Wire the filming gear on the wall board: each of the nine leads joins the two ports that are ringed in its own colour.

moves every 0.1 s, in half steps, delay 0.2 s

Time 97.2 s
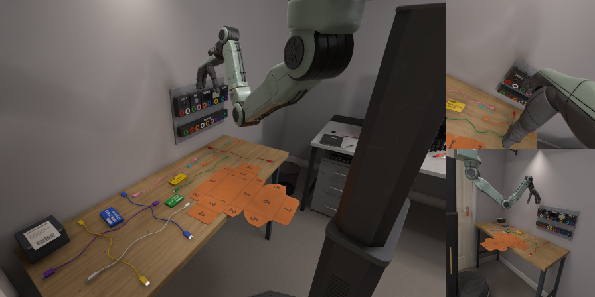C527 R485562531500600500429500571115t519487648i527625649m505626650r484626645e527574465

hold
Rm500498500
Ri497500500m500477498r500488501
Ri495500500m501448482r500451492
Ri493500499m502435455r502430465
Rm502453449r503439438
Rm502479463r504471444
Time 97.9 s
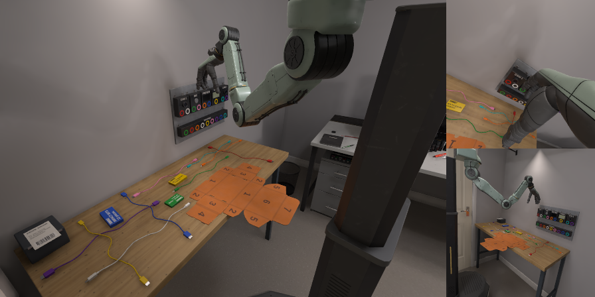C527 R485562531500600500429500571092t519487648i522624649m506573631r483577636e527574465

Rm501495485
Rm501498492
Rm500500495
Rm500500496r500500499 B499500498
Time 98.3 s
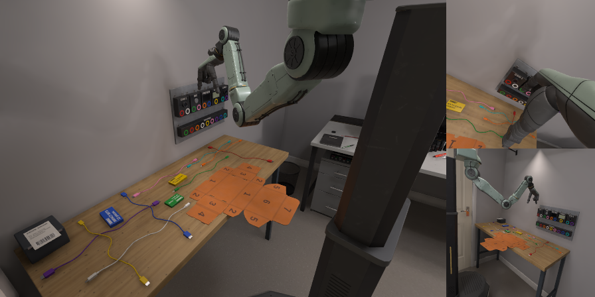C527 R485562531500600500429500571081t520487647i520621650m508553594r487548581e527574465

B498500493
B496500487
B494500480
B491500473
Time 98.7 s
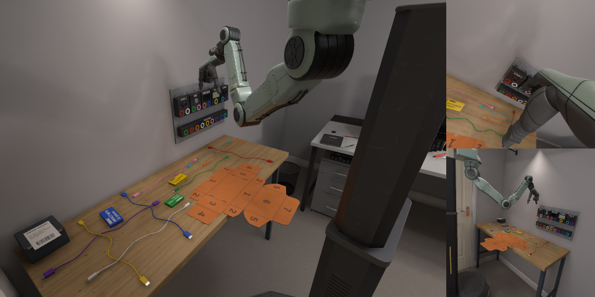C527 R488562532500600500431500572081t520487647i520621650m508553590r487548580e529574465

R503498500 B489500467
B488500461
R503500500 B487501456
R503500500 B485501451
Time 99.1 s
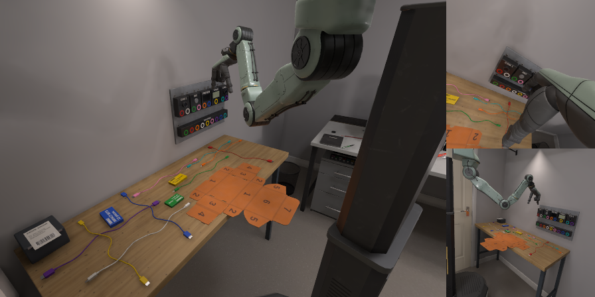C527 R508562535500600500438500578081t520487647i520621650m508553590r487548580e541574465

R503500500 B483501448
B481501444
B480501440
B480501437
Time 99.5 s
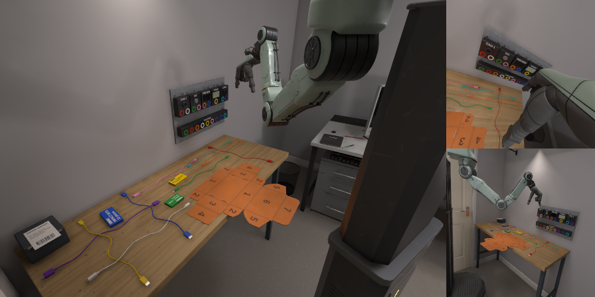C527 R540562538500600500452500587081t520487647i520621650m508553590r487548580e562574462

B480501435
R500500500 B479501434
B478501433
B478502432
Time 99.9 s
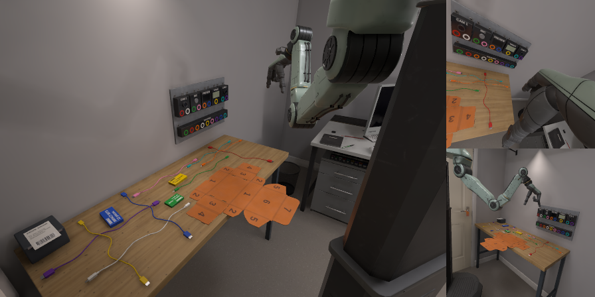C527 R579562533500600500470500595081t520487647i520621650m508553590r487548580e586574455

B479502432
B479502435
B480501438
B480501440
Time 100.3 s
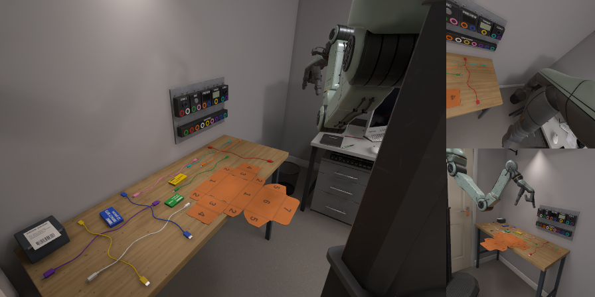C527 R619562519500600500491500600081t520487647i520621650m508553590r487548580e609574442

B481501442
B482501444
B484501449
R499500502 B485501454
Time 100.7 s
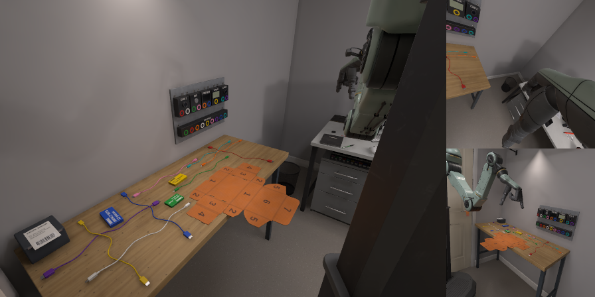C527 R650562501500600500509500600081t520487647i520621650m508553590r487548580e626574427

B487501460
B489501465
B491501471
R499500502 B493501477
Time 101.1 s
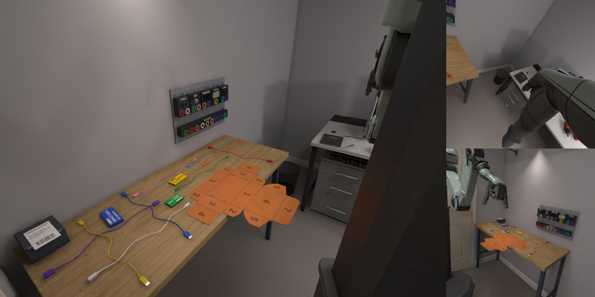C527 R669562485500600500521500598081t520487647i520621650m508553590r487548580e636574415

B495501483
R496502505 B496501489
hold
hold
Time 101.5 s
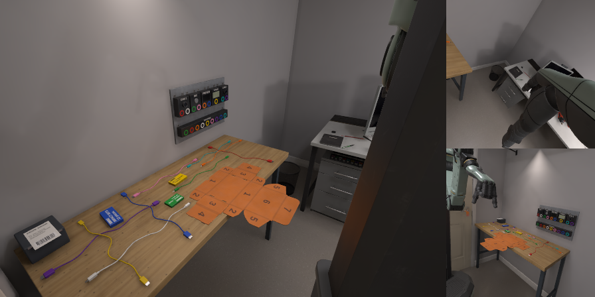C527 R677562478500600500527500596081t520487647i520621650m508553590r487548580e640574409

hold
hold
hold
hold
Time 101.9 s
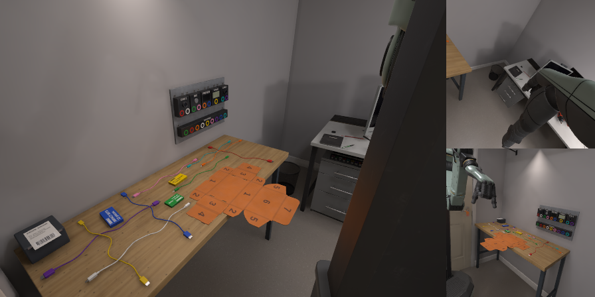C527 R677562478500600500527500596081t520487647i520621650m508553590r487548580e640574409

hold
hold
hold
R482510500502498501500t500503501i500497500 B500500500
R459522501506496502500t500507501i500494500
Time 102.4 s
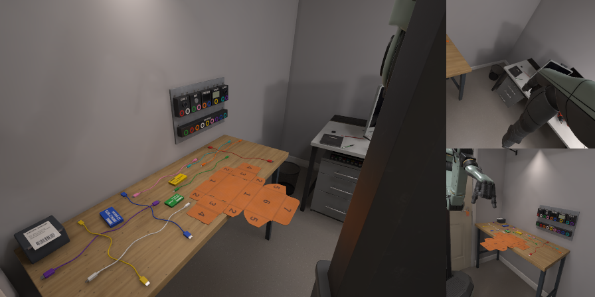C527 R677562478500600500527500596081t520487647i520621650m508553590r487548580e640574409

R436532503507496504500t500510501i500492500
R421538503509496505500t500511500i500494499
R412544503508496507500t500510500i500493499
R411546502505496507500t500510500i500491500
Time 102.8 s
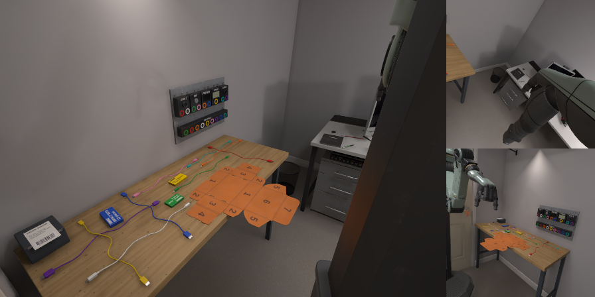C527 R666568479498600504525496597068t520496649i520612651m508553590r487548580e632583406

R411544502503496508500t500510500i500490496
R409542501502496510500t500510496i500489490
R409540501501498508500t500511489i501490485
R409540501498498509500t501511484i502491484
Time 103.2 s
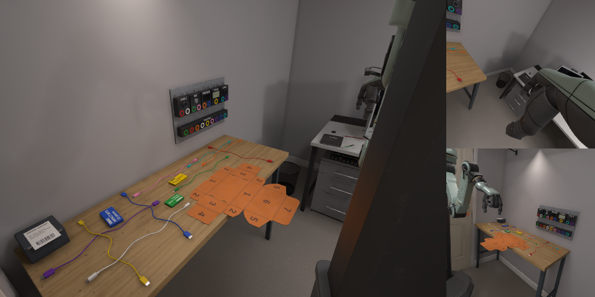C527 R646578479493599508522493597049t520508649i520600648m508553590r487548580e620593401

R408540499498498509500i502491490
R409540501498498509500t502506490i502491496
R409540501498498509500t501507494i501490499
R411540499498498509500t501509497i501490500
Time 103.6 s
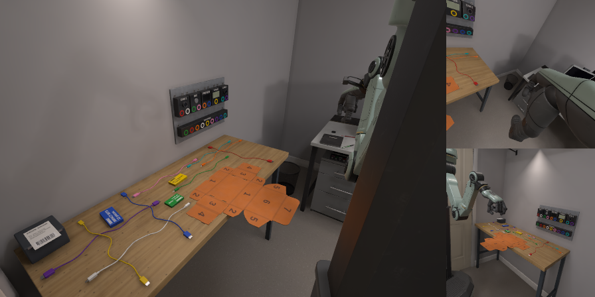C527 R625586479487599507521496598030t521521633i522587631m508553590r487548580e608600396

R411540499499498510500t500509499
R409540501499498510500t500507500i500495500
R409540501501498508500t500507500i500496500
R409540501501498508500t500508500
